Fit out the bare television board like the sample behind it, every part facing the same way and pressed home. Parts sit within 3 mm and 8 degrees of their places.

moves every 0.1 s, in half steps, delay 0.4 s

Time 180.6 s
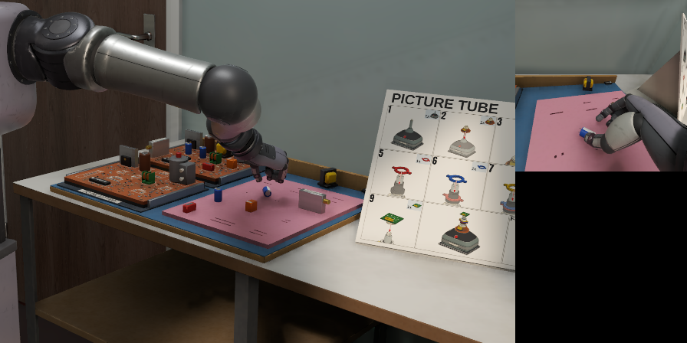C516 R508621651495579561600500508015t513520604i513558606m506536562r492534556e488559554

R497508499
hold
hold
hold
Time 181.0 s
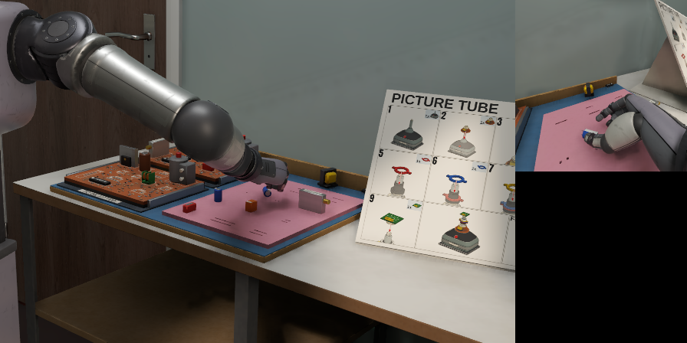C516 R508622650494561579600500507015t513520604i513558606m506536562r492534556e480571544

hold
hold
R499500503
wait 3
R499506503500498500500
R500514507500494500500
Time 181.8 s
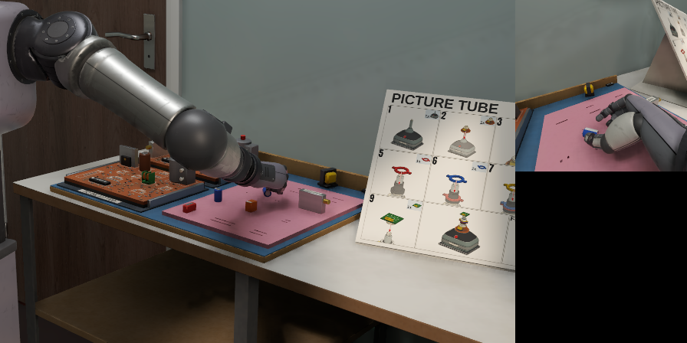C516 R507623650494558581600500507015t513520604i513558606m506536562r492534556e478574543

R500522507500494500500
R499522505500494500500
R498520504
R498514501
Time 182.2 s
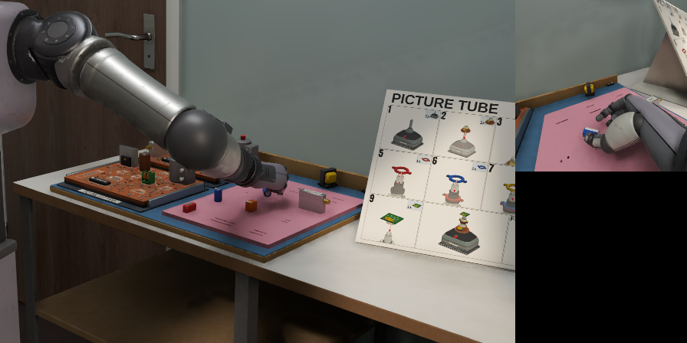C516 R507624650494558581600500508015t513520604i513558606m506536562r492534556e478574543

hold
R498502501
hold
hold
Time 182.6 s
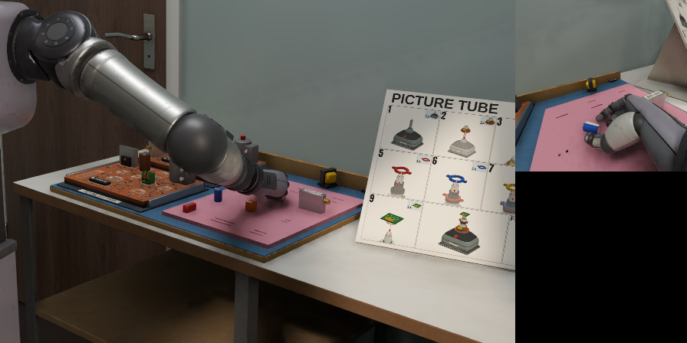C516 R507628651491558581599500511015t513520604i513558606m506536562r492534556e478576544

Rt500505500i500495500
Ri500494500
Rt500505500i500494500
Rt500504500i501493500
Rt500504500i501494500
Rt500501500i500498499
